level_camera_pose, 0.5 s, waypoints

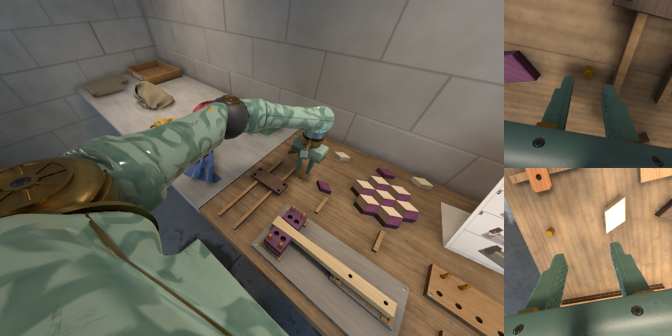R 518 407 -125, 0 100 0, 67 0 75, 48. L 197 497 479, -1 100 0, -73 -1 68, 32. Base. Camera 554, 0 72 69, 100 0 0
R630602219500600500567500575048 L549624370499600500427499568032 B500500500

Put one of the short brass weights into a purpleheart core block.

L549632369499600500427499568032
